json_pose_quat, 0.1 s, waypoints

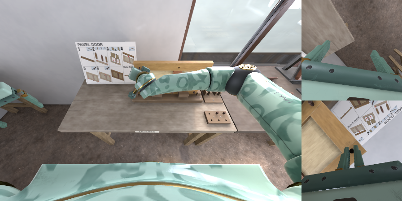R 544 62 262, 87 25 -43, 0 87 50, 12. L 302 496 263, 0 0 -100, -71 70 -1, 108. Base. Head 0 55. Camera 122 0 611, 57 0 -82, 0 -100 0
{"right": {"position": [0.544, 0.062, 0.262], "rotation": [0.484, 0.130, 0.836, 0.225], "gripper": 0.012}, "left": {"position": [0.302, 0.496, 0.263], "rotation": [0.002, -0.384, 0.923, -0.002], "gripper": 0.108}, "base": [0.000, 0.000, 0.000], "head": [0.001, 0.961]}

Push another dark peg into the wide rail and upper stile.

{"right": {"position": [0.559, 0.061, 0.263], "gripper": 0.000}, "head": [0.005, 0.958]}
